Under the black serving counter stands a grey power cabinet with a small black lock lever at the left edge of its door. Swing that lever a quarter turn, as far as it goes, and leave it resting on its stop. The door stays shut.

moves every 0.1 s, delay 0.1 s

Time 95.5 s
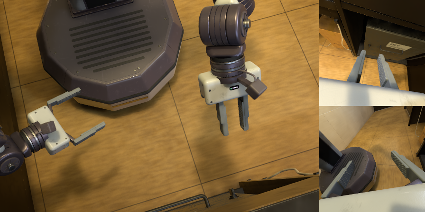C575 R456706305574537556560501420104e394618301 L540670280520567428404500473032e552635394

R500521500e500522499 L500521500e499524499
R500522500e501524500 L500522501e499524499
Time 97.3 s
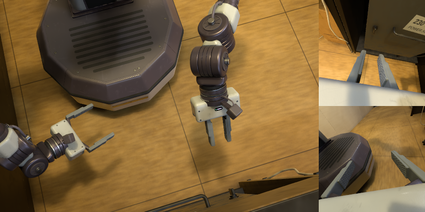C575 R456747305574537557560501420104e393658300 L540710280520567428404500473032e552676394

R499507500e497508498 L499507501e500511499
L500502500
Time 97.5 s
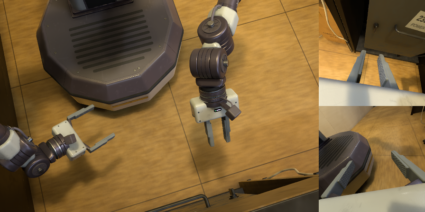C575 R456749305574537556560501420104e392660299 L540712280520567428404500473032e552678394

R500500500500500500500
hold
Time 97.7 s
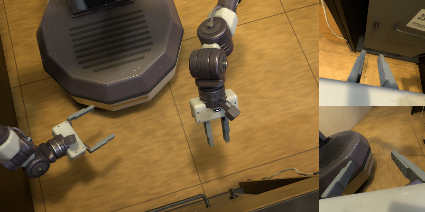C575 R456749304574537556560501420104e392660299 L540712280520567428404500473032e552678394

hold
hold
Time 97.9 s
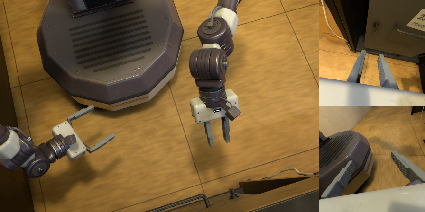C575 R456749304574537557560502420104e392660300 L540712280520567428404500473032e552678394

L500506492494500499500
L502512483487500497500
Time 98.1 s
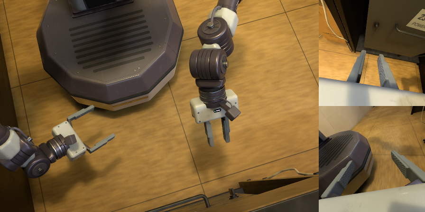C575 R456749304574537557560502420104e392660300 L540713280520567428404500473032e552678394

L506518472478499494500
L509517465471498491500
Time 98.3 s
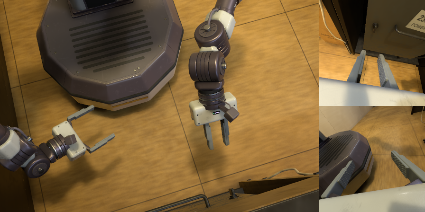C575 R456749305574537557560502420104e392660300 L541716276521559422404499474032e550679393

L511514462467498490500
L511508463467498490500
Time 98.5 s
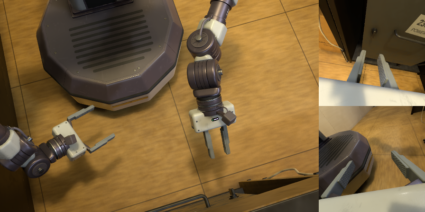C575 R456749305574537557560502420104e392660300 L543719268525541412404500472032e544682390

L510501467469499491500
L507497471474499492500
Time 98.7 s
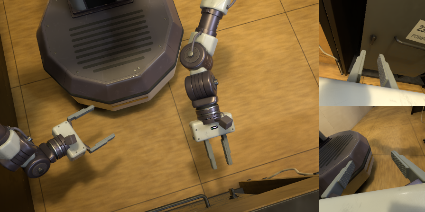C575 R456749304574537557560502420104e392660300 L545721259528515405404499471032e537684383

L507496475484500495500
L506497476
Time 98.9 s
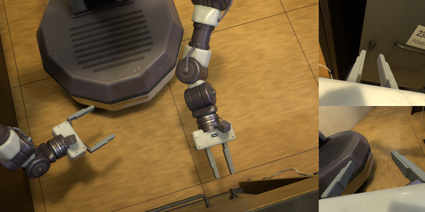C575 R456749304574537557560502420104e392660300 L546720256529503404404500471032e531685375

L507498480
L505499484
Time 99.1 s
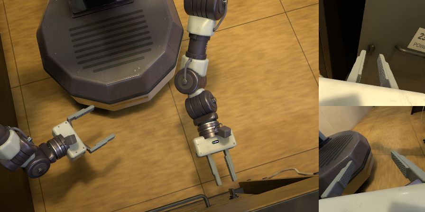C575 R456749304574537557560502420104e392660300 L548720251528500404404500472032e530684370

L504500488
L503499491
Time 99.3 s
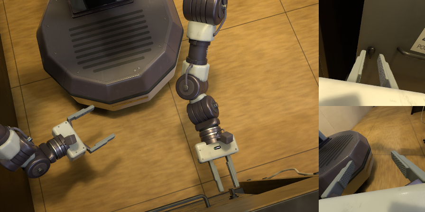C575 R456749304574537557560502420104e392660300 L549720248529500404404500471032e529683367

hold
hold
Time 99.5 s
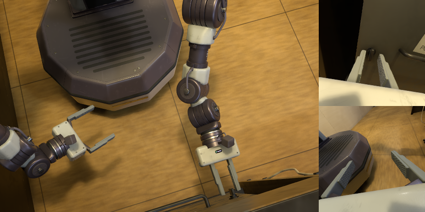C575 R456749304574537557560502420104e392660300 L549720246529500404404500471032e529683366

L500500501
hold
hold
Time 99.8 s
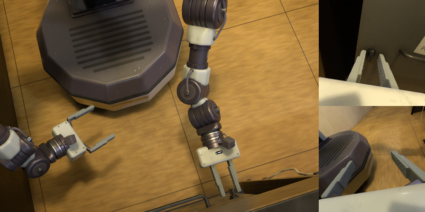C575 R456749304574537557560502420104e392660300 L549720246529500404404500471032e529683366

L500499500500500500468
hold
hold
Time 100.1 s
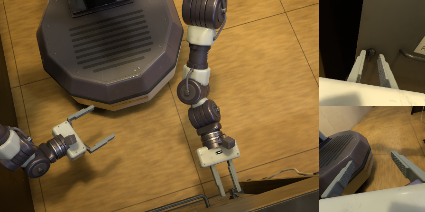C575 R456749304574537557560502420104e392660300 L549720246529500404404500471029e529682366

hold
hold
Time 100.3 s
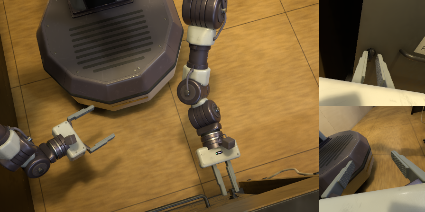C575 R456749304574537557560502420104e392660300 L549720246529500404404500471013e529682366

hold
hold
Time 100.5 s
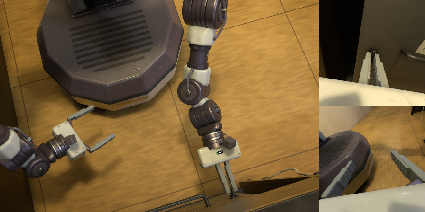C575 R456749304574537557560502420104e392660300 L550720246529500404404500471008e529682366

hold
L497499500498500504500
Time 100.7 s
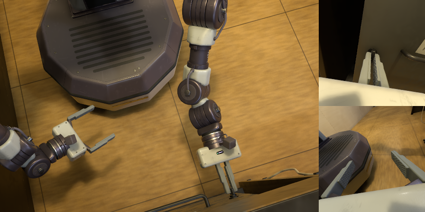C575 R456749305574537557560502420104e392660300 L550720246529500404404500471008e529682366

L497499500496500512500
L497498500492500524500
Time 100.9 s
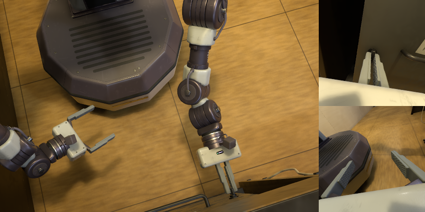C575 R456749304574537557560502420104e392660300 L550720246529500404404497471007e529683366

L498498501489500536500
L498498501488500539500
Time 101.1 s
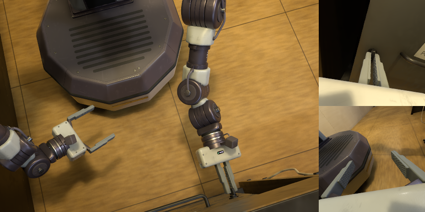C575 R456749304574537557560502420104e392660300 L550720246529500404407479471007e528683367

L498498501490500532500
L499498501493500523500
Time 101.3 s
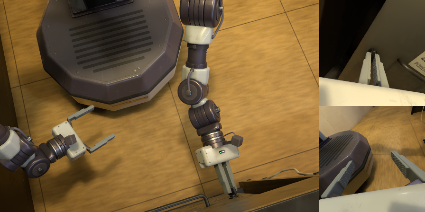C575 R456749304574537557560502420104e392660300 L549720246529500404415453474007e526684367

L499498501494500519500
L499499501494500519500
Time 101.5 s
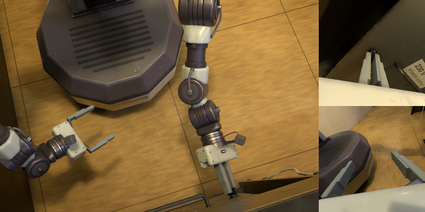C575 R456749304574537557560502420104e392660300 L549720246529501404423442476007e525684368

L499499501494500518500
L500499501492500524500
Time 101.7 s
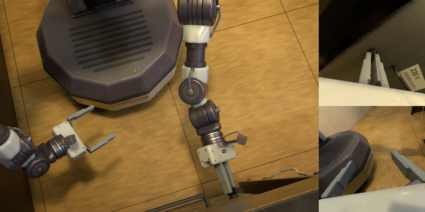C575 R456749304574537557560502420104e392660300 L549720246529500404430431479007e525684368

L500499501489500535500
L500499501487500541500
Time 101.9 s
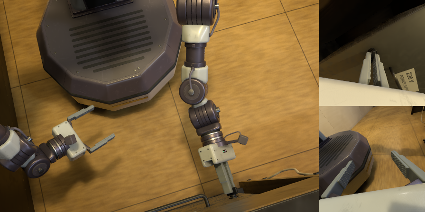C575 R456749304574537557560502420104e392660300 L549719246529500404443420483007e523685368

L500500501488500538500
L501500501491500531500
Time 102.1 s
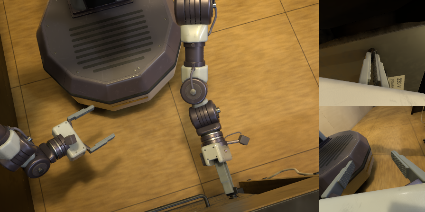C575 R456749304574537557560502420104e392660300 L549719246529500404468406490007e521685369

L501501502493500523500
L501501502495499517500
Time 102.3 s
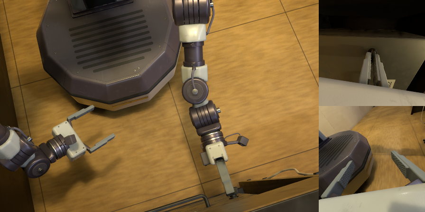C575 R456749305574537557560502420104e392660300 L549719246528500404490401497007e520685369

L501502502497499512500
L501502502498500509500
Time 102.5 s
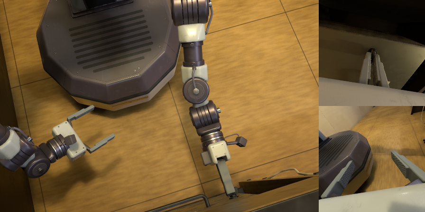C575 R456749305574537557560502420104e392660300 L549719246529500404498400500007e519685369

L501502502498500507500
L500499500500500500500
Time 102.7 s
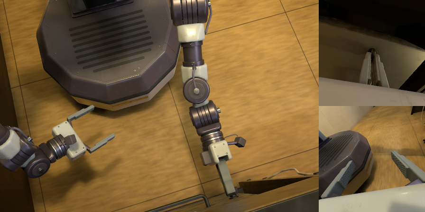C575 R456749305574537557560502420104e392660300 L549719246529500404502400501008e519685369

hold
hold
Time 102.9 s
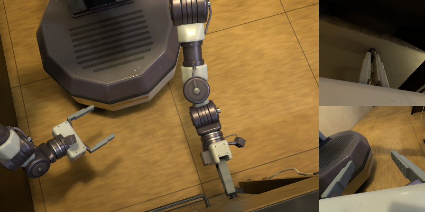C575 R456749305574537557560502420104e392660300 L549719246529500404501400500008e519685369

hold
L500499501
L500499501500500500532
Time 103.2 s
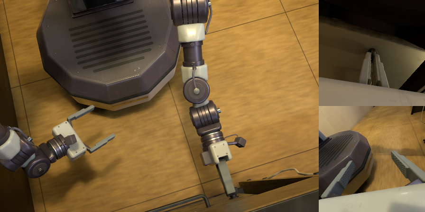C575 R456749304574537557560502420104e392660300 L549719246529500404500400500007e519685369

hold
hold
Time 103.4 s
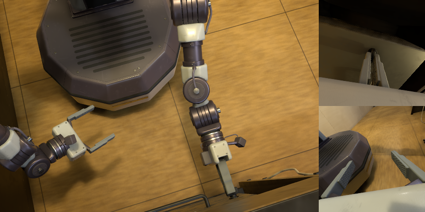C575 R456749304574537557560502420104e392660300 L549719246529500404500400500014e519686369

hold
hold
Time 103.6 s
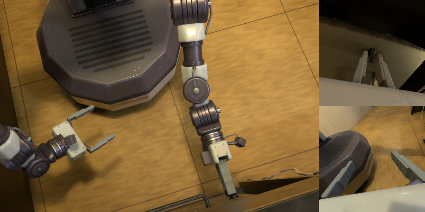C575 R456749304574537557560502420104e392660300 L549719246529500404500400500031e519686369

hold
hold
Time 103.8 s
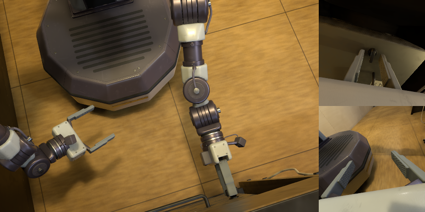C575 R456749304574537557560502420104e392660300 L549719246529500404500400500040e519686369

L498499507
L496499516
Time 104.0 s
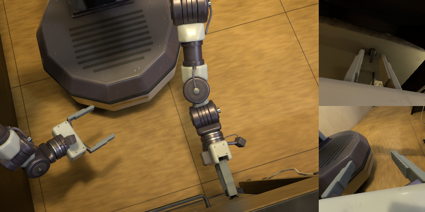C575 R456749304574537557560502420104e392660300 L549719246529500404500400500040e519686370

L491500531
L488499541
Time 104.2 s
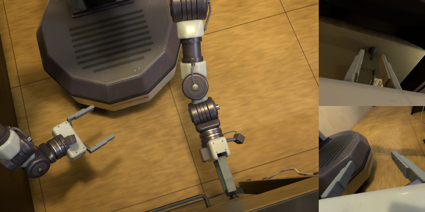C575 R456749304574537557560502420104e392660300 L547719251529500404500400500040e519687376

L485500548
L486499548499500500500
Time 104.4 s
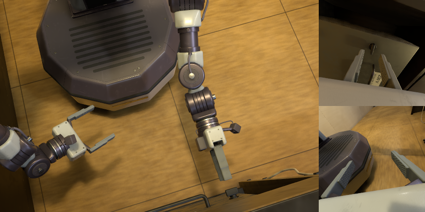C575 R456749305574537557560502420104e392660300 L545719260529501404500400499040e517689386

L488499539
L492499527
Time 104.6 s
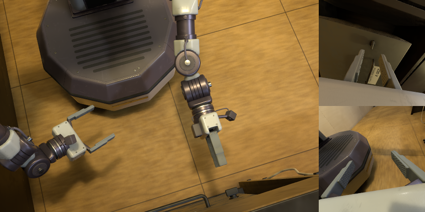C575 R456749305574537557560502420104e392660300 L542719269529501404501400499040e516690394

L496499514
hold
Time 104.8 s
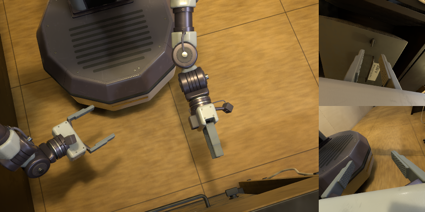C575 R456749305574537557560502420104e392660300 L541719272529500404500400500040e516690397

hold
hold
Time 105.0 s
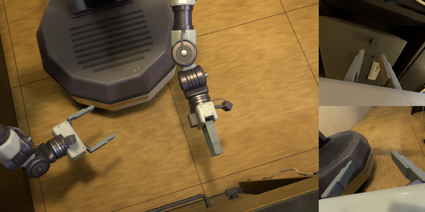C575 R456749305574537557560502420104e392660300 L541719272529500404500400500040e515690398

hold
hold
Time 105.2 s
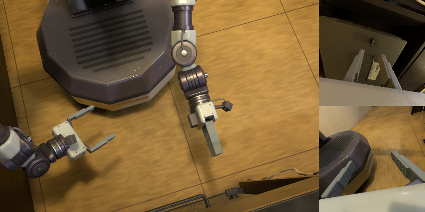C575 R456749305574537557560502420104e392660300 L541719272529500404500400500040e515690398

hold
L501499500
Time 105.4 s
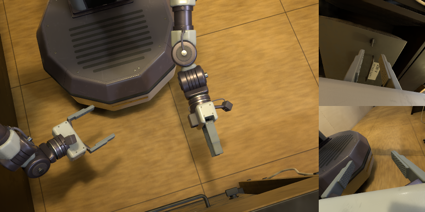C575 R456749305574537557560502420104e392660300 L541719272529500404500400500040e515690398

hold
hold
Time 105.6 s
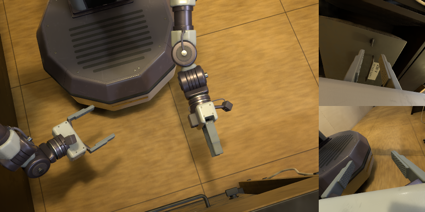C575 R456749305574537557560502420104e392660300 L541719272529500404500400500040e516690397

L500499501
hold
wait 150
done
